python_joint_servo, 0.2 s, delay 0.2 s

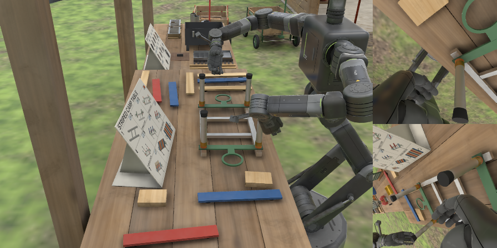R joints 76 66 -89 92 153 -61 63, 436 -187 1068, -26 95 17, 37 26 -89, 60, tips 15 10 124, 21 84 125, 4 84 125, -13 85 122, -28 87 109. L joints 93 79 -107 109 132 -82 113, 292 249 1006, -21 -96 -19, 38 -26 89, 60, tips 15 -10 125, 21 -84 126, 4 -85 125, -12 -85 122, -27 -83 111. Torso joints 342. Base. Camera 617 1492 1717, -1 -86 -51, -100 2 -1
right.servo_j([1.331, 1.153, -1.545, 1.600, 2.670, -1.059, 1.095])
right.gripper.move(0.060)
right.move_thumb(0.015, 0.010, 0.124)
right.move_index(0.021, 0.084, 0.125)
right.move_middle(0.004, 0.084, 0.125)
right.move_ring(-0.013, 0.085, 0.122)
right.move_little(-0.028, 0.087, 0.109)
left.servo_j([1.616, 1.375, -1.865, 1.897, 2.310, -1.433, 1.971])
left.gripper.move(0.060)
left.move_thumb(0.015, -0.010, 0.125)
left.move_index(0.021, -0.084, 0.126)
left.move_middle(0.004, -0.085, 0.125)
left.move_ring(-0.012, -0.085, 0.122)
left.move_little(-0.027, -0.083, 0.111)
torso.move(0.342)
base.move(0.000, 0.000, 0.000)

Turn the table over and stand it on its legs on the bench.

right.servo_j([0.971, 1.157, -1.258, 1.559, 2.684, -1.077, 1.564])
right.move_middle(0.004, 0.085, 0.125)
right.move_little(-0.027, 0.087, 0.110)
left.servo_j([1.489, 1.438, -1.963, 1.841, 2.480, -1.398, 2.032])
left.gripper.move(0.059)
left.move_little(-0.027, -0.087, 0.110)
